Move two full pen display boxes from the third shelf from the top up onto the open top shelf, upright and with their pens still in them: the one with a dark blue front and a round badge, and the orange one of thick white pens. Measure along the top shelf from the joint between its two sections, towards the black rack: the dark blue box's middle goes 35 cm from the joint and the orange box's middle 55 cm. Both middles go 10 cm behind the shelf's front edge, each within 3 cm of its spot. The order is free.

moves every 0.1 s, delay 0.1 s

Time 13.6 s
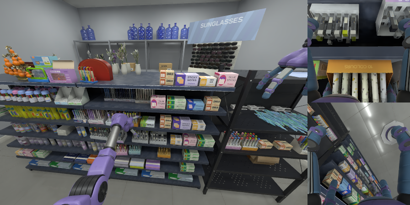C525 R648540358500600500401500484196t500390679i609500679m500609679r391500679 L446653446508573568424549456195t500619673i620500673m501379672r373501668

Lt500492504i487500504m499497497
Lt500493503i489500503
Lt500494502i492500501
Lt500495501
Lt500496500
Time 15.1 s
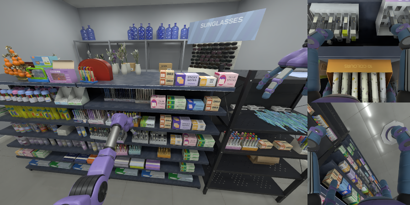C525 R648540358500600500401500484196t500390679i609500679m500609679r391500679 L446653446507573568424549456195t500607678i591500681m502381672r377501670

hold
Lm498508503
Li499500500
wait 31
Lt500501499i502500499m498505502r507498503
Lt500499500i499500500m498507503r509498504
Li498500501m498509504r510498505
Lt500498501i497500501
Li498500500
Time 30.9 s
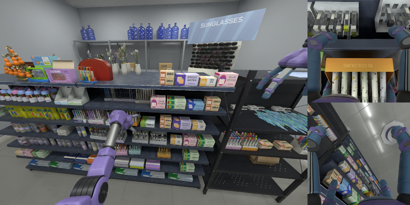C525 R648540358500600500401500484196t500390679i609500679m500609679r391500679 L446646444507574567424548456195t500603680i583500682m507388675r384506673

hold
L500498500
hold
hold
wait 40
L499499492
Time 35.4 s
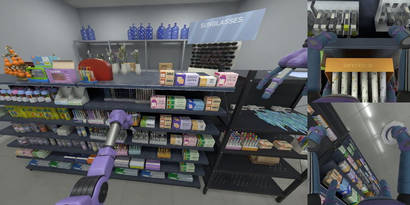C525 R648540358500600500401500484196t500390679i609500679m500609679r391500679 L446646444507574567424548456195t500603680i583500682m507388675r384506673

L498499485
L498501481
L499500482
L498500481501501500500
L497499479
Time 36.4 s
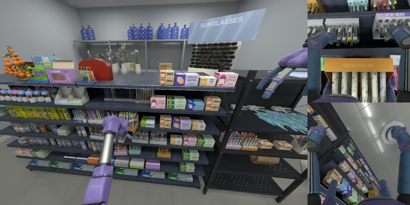C525 R648540358500600500401500484196t500390679i609500679m500609679r391500679 L443646423510573567422548459195t500603680i583500682m507388675r384506673

L496498477500503499500
L496499476500503499500
L495498476500503500500
L495493477500503500500
L496487480501503500500
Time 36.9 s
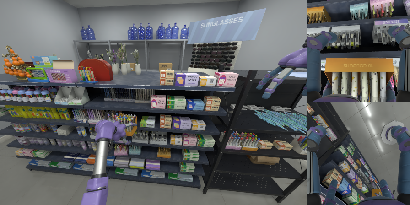C525 R648540358500600500401500484196t500390679i609500679m500609679r391500679 L441645411514573566420548463195t500603680i583500682m507388675r384506673

L498478487
L500470494500500500500
L501465499
L501464500500499499500
L501464500
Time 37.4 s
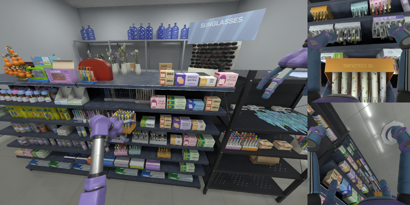C525 R648540358500600500401500484196t500390679i609500679m500609679r391500679 L441631406514573566420548464195t500603680i583500682m507388675r385506673

L501465500500499500500
L501465500
L500465500501499500500
L500464500
L501465500
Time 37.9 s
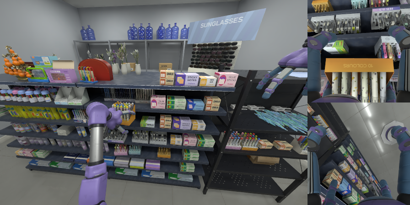C525 R648540358500600500401500484196t500390679i609500679m500609679r391500679 L441613406513573567420548463195t500603680i583500682m507388675r385506673

L501465501500499500500
L501465501
L501464500
L500465499
L500465500
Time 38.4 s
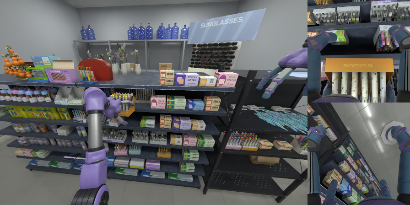C525 R648540358500600500401500484196t500390679i609500679m500609679r391500679 L441594406512574566421548462195t500603680i583500682m507388675r385506673

L500465500
L500464500
L500464499
L500464499
L500465500
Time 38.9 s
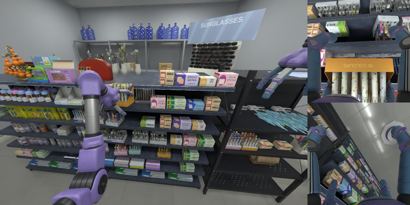C525 R648540358500600500401500484196t500390679i609500679m500609679r391500679 L441576406512574566421548462195t500603680i583500682m507388675r385506673

L500465500
L500465500
L500464499
L500465499
L502465500
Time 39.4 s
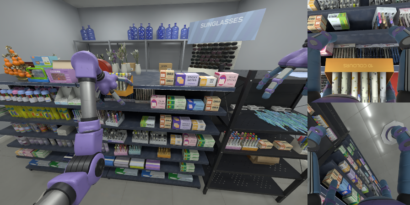C525 R648540358500600500401500484196t500390679i609500679m500609679r391500679 L441557406512574566421547462195t500603680i583500682m507388675r385506673

L505467502
L513475506501501500500
L521485511501502500500
L526493513502502500500
L527497513502502499500
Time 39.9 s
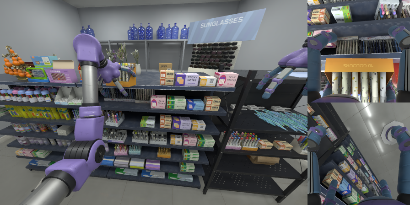C525 R648540358500600500401500484196t500390679i609500679m500609679r391500679 L448545410513574566420547463195t500603680i583500682m507388675r385506673

L527498513502503499500
L527499514501503500500
L527499514501502500500
L526499514502502500500
L524499515
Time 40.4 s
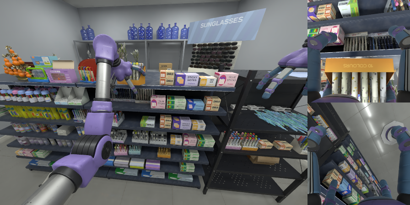C525 R648540358500600500401500484196t500390679i609500679m500609679r391500679 L463545418516574565419547466195t500603680i583500682m507388675r385506673

L521500517
L518500517501499499500
L515501518501498499500
L514500518501498500500
L513500518501498500500
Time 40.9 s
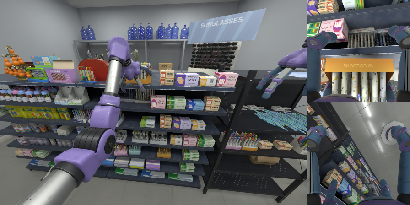C525 R648540358500600500401500484196t500390679i609500679m500609679r391500679 L473546427516575565419547465195t500603680i583500682m507388675r385506673

L513500518502497500500
L512501519502497500500
L513500519502497500500
L513500519501497499500
L512501518
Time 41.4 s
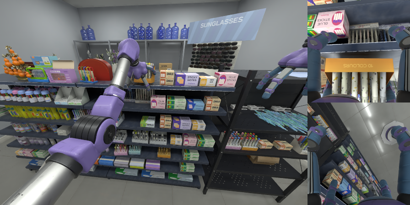C525 R648540358500600500401500484196t500390679i609500679m500609679r391500679 L480547437512575565420547461195t500603680i583500682m507388675r385506673

L510502516502498500500
L507505511
L504507506
L501508503
L500508502
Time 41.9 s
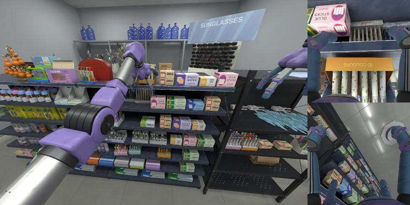C525 R648540358500600500401500484196t500390679i609500679m500609679r391500679 L484550443511575566421547460195t500603680i583500682m507388675r385506673

hold
hold
hold
hold
hold
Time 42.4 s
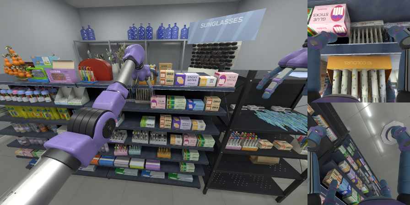C525 R648540358500600500401500484196t500390679i609500679m500609679r391500679 L484551444511574566422548460195t500603680i583500682m506387675r384506673

hold
hold
hold
hold
hold
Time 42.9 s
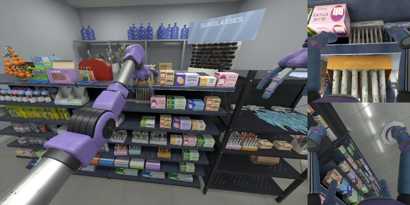C525 R648540358500600500401500484196t500390679i609500679m500609679r391500679 L484551444511574566422548460195t500603680i583500682m506387675r384506673

hold
hold
hold
hold
hold
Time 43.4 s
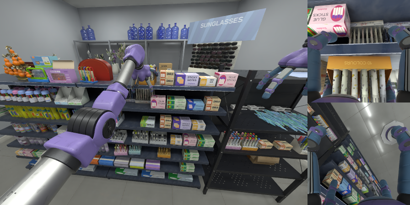C525 R648540358500600500401500484196t500390679i609500679m500609679r391500679 L484551444511574566422548460195t500603680i583500682m506387675r384506673

hold
hold
hold
hold
hold
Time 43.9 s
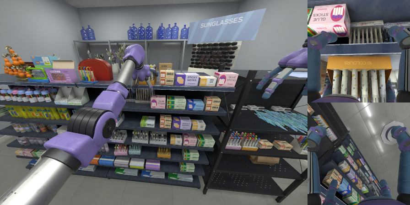C525 R648540358500600500401500484196t500390679i609500679m500609679r391500679 L484551444511574566422548460195t500603680i583500682m506387675r384506673

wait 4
Lm496507503r507496503
Lt500504498i507500499m496504501r504496502
Lt500516493i526500494m496494497r496496498
Lt500523489i541500487m496486493r489496495
Lt500520489i538500485m496485492r488496494
Lm495487492r489495494
Lm497494497r495497497
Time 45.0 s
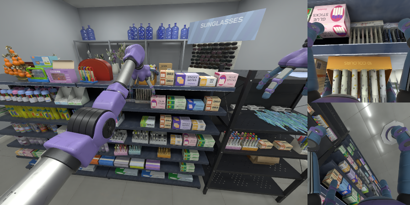C525 R648540358500600500401500484196t500390679i609500679m500609679r391500679 L484551444511574566422547460195t500624670i618500673m503376669r375502669

Lt500503498m498498499r499499499
Lt500500499m500501501
hold
Lt500499500
hold
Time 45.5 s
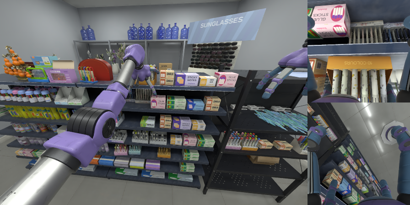C525 R648540358500600500401500484196t500390679i609500679m500609679r391500679 L484551444511574566422547460195t500628666i628500667m500371666r371500666

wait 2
L498504494500502500500
L495508487500504500500
L493512483500506500500
L493512482499507500500
L492512481499507500500
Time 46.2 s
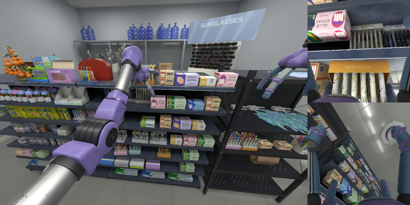C525 R648540358500600500401500484196t500390679i609500679m500609679r391500679 L483554439515574566420548465195t500629666i628500667m500371666r371500666

L492512481499507500500
L492513481499507500500
L492512482499506500500
L486510487
L479509493
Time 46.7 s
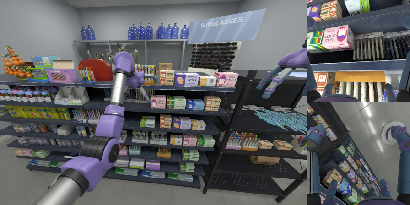C525 R648540358500600500401500484196t500390679i609500679m500609679r391500679 L479560429523574564416548475195t500629666i628500667m500371666r371500666

L475507498499498500500
L474506501499497500500
L475505501500496500500
L474505502500496500500
L477505504500496500500
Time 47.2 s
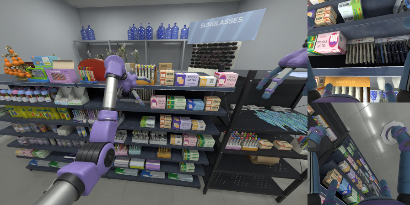C525 R648540358500600500401500484196t500390679i609500679m500609679r391500679 L466564427521574564417548472195t500629666i628500667m500371666r371500666

L481504506
L490503510
L497501513500499500500
L500501515
L499501516m499501500
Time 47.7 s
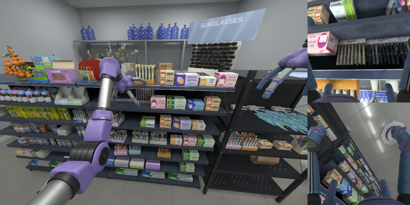C525 R648540358500600500401500484196t500390679i609500679m500609679r391500679 L458565432519574564418548469195t500629666i628500667m501371666r371500666

L498501516
L499500513m498501500
L500500508
hold
hold
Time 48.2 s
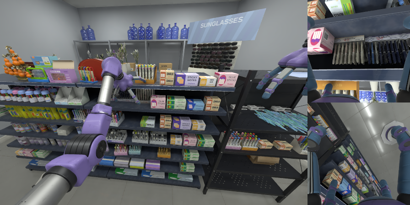C525 R648540358500600500401500484196t500390679i609500679m500609679r391500679 L458566439518574564418548469195t500629666i628500667m501371666r371500666

Lm498500501
L500500500
hold
L499499495500500500500
L499498486501501500500
